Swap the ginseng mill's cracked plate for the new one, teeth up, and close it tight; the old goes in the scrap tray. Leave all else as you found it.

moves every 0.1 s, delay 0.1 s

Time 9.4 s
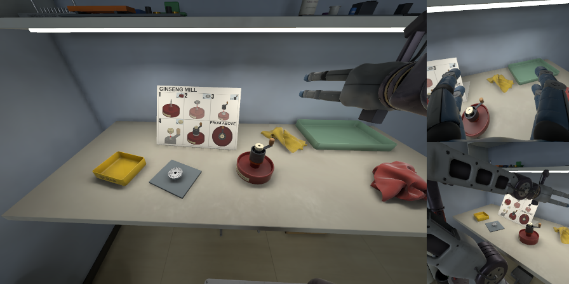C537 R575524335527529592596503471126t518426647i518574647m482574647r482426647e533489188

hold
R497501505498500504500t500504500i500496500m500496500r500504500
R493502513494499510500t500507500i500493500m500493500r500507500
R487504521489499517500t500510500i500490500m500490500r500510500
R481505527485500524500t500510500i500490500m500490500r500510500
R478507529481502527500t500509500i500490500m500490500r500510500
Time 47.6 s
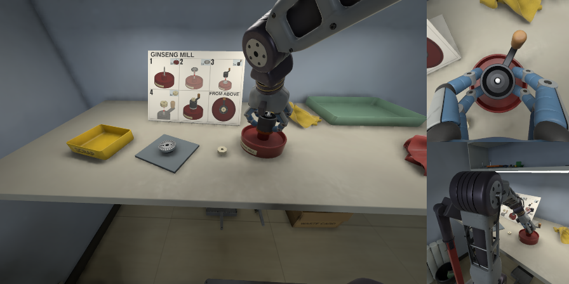C537 R546556353528585545585500447050t518466646i518532646m482532646r482468646e553472239

Rt500522494i500468489m500467489r500531489
Rt500522493i500468488m500467488r500533488
hold
R500498500
R500489500
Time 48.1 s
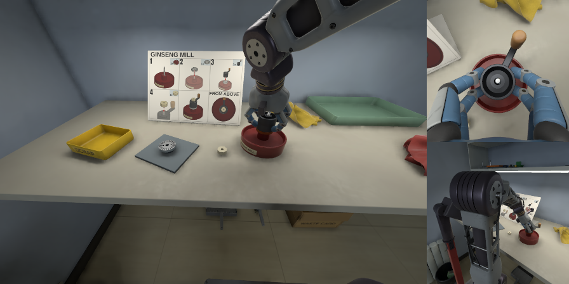C537 R546556353528585545585500447041t519471646i518528646m482529646r482471646e553472239

R500479500t499520493
R499469500
R499465500
R499461500
R502463500
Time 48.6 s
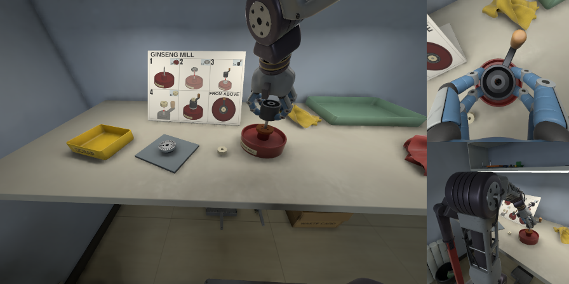C537 R546544353528585545585500447040t519472646i518528646m482528646r482472646e554472236

R515470502500503500500
R530480504500506500500
R544492507500508500500
R552501507500508500500
R555507508499508500500
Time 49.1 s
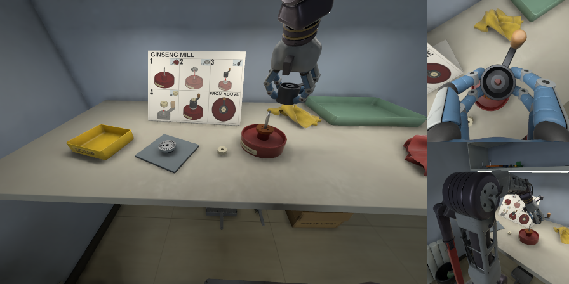C537 R560533355531585542580500440040t519472646i518528646m482528646r482472646e553472235

R554511507500508499500
R550521507500509499500
R543532505500509499500
R529544504500509499500
R517551502501509499500
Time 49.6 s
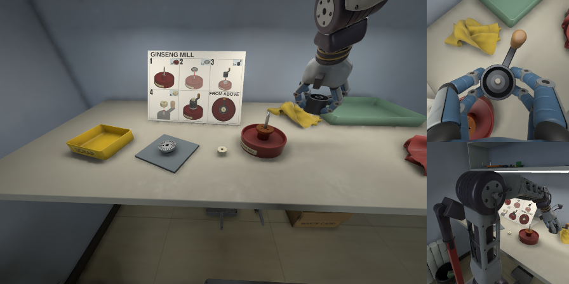C537 R585545359537586536570500429040t519472646i518528646m482528646r482472646e551471243

R507553501501508499500
R502550500500507499500
R498539500500505499500
R498528499501503499500
R498517499
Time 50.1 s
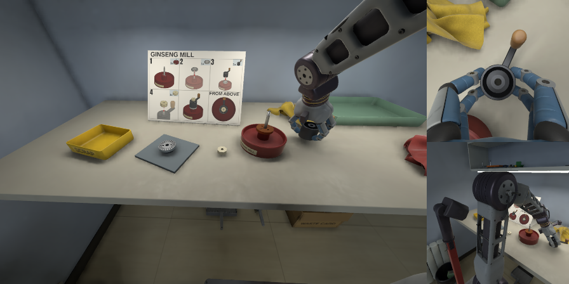C537 R588569359542585532561500421040t519472646i518528646m482528646r482472646e553472255

R499513499500501500500t500514496i500476492m500475492r500524492
Rt500505499i500491498m500491498r500509498
R500502500t500499500i500500501m500500501r500500501
Ri500501500m500501500r500499500
hold
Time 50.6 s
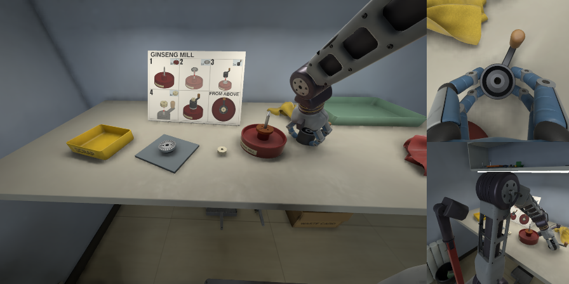C537 R588573359542585531560500420044t519470646i518530647m482530647r482470646e553472258

Rt500500499i500500499m500500499r500500499
Rt500498500i500502500m500502500r500498500
Rt499494500i500507500m500507500r500493500
Rt499489500i500512499m500512500r500489500
Rt500489500i500511500m500511500r500489500
Rt500494500i500507500m500507500r500493500
R500493500501501500500
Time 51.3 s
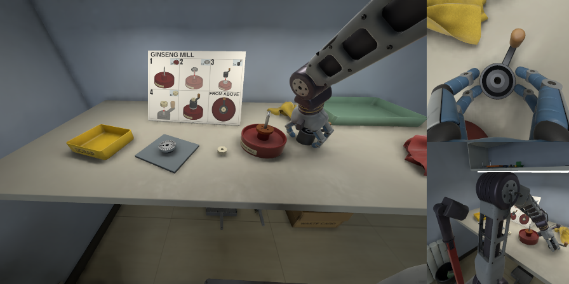C537 R588574359542585532560500420066t518459646i518541646m482541646r482460646e553472258

R500483500
R500468500500499500500
R500456500499497500500
R498446501498489501500
R493445502496478503500
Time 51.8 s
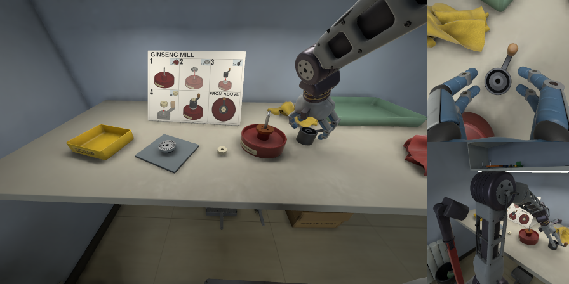C537 R588562359542585532561500421070t518457646i518543646m482543646r482457646e552472252

R481452501496469503500
R464463499497465503500
R451478497499465502500
R444492496501468501500
R442501495502471500500
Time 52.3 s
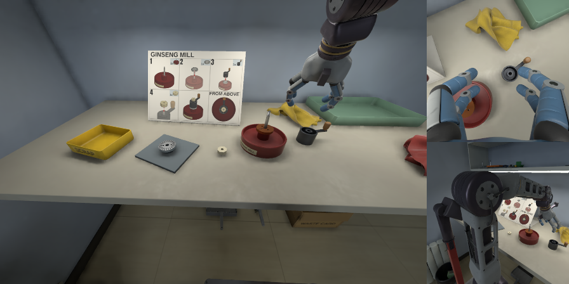C537 R574540359519588544592500460070t518457646i518543646m482543646r482457646e551472239

R443504495503473500500
R453504495504477500500
R466503497503484500500
R480502498502491500500
R491502499501496501500
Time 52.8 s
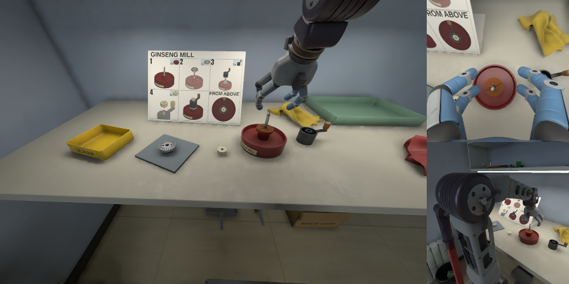C537 R548541357500585552600499501070t518457646i518543646m482543646r482457646e552472231

R498501499
hold
Rt500501500m500499500r500501500
R500505500t500502500i500498500m500498500r500503500
R500512500t500506500i500492500m500492500r500508500
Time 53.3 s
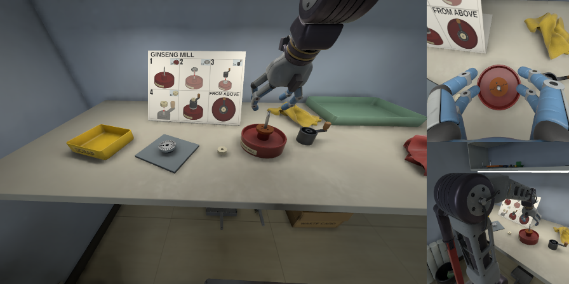C537 R546541357497585553600500505070t518457646i518543646m482543646r482457646e552472230

R500522500t500501500i500498500m500498500r500501500
R500530500
R500532500
R500528500t500500501i500499500m500500501r500500501
R500522500i500499500m500499500
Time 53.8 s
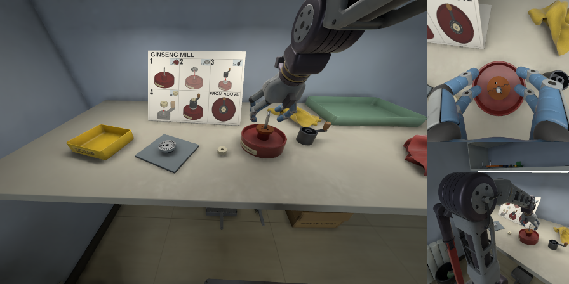C537 R546552357497585553600500505065t518459646i518540646m482540646r482459646e552472233

R500516500m500499500
R500510500t500503500i500497500m500497500r500504500
Rt500507500i500493500m500494500r500507500
Rt500510500i500490500m500490500r500510500
Rt500511500i500489500m500489500r500511500
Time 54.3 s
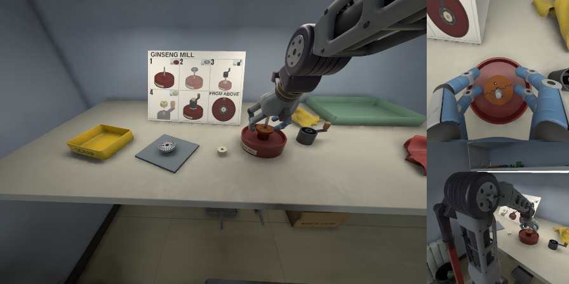C537 R546560357497585553600500505059t518462647i518537647m482537647r482463647e552472236

Rt500501499i500499499m500498499r500502499
Rt500501499i500496499m500493498r500507498
Rt500503498i500493498m500487497r500512497
Rt500506498i500491498m500486497r500514497
Rt500505499
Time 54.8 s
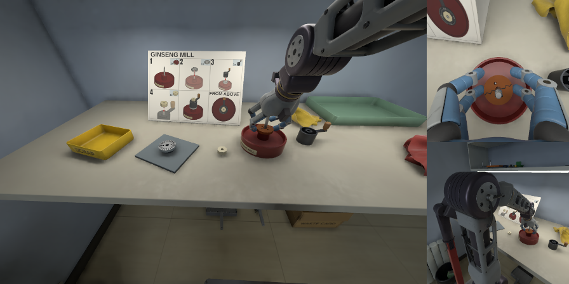C537 R546560357497585553600500505044t518470646i518529646m482534647r482466647e552472236

Rt500502500
hold
R500495499
R500488499
R500480500
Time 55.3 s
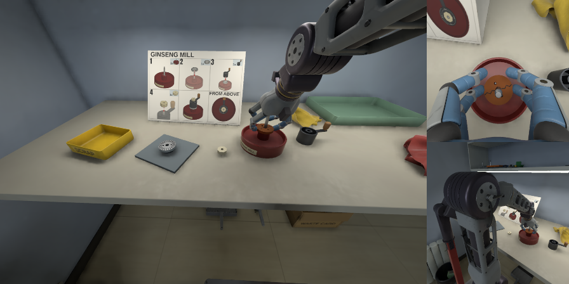C537 R546559357497585553600500505030t518475645i518521644m482534646r482467647e552472236

R500474500
R500471500
R501470500
R501470500
R500469500
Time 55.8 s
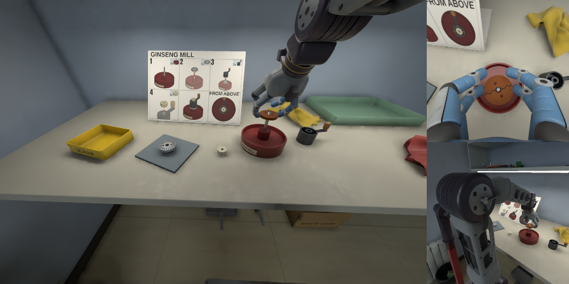C537 R546545357497585553600500505030t518475645i518521644m482534646r482467647e552472231

R489474501499497499500
R475480501498493499500t500499500i500501501m500488498r500512498
R460490501497490499500r500511498
R450499501497489499500t500500499i500499500m500487497r500513497
R444505501498489499500t500501500
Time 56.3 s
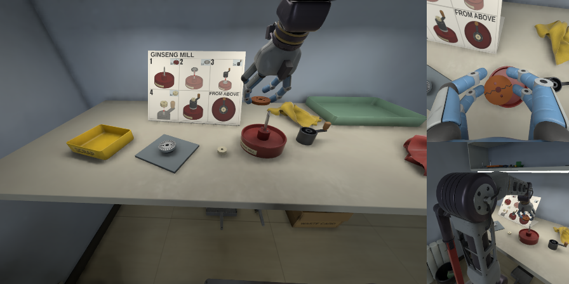C537 R535535357493586550599499515032t518474645i518522645m482534646r482467647e553472232

R442506500498489500500
R443506500498489500500
R443506500498488501500
R443506500498488501500
R443506500499489501500
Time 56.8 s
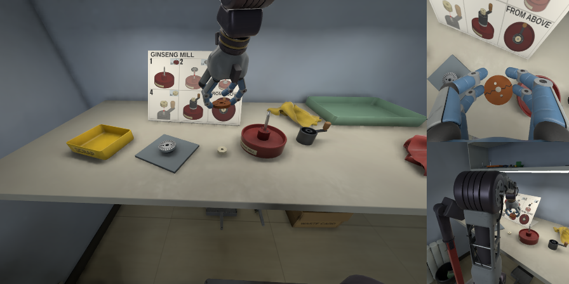C537 R505538357485588545594499534030t518475645i518521644m482534646r482467647e553471242

R443506500499489501500
R443506500499489501500
R443506500499488501500
R443506499499488501500
R444505499500489501500
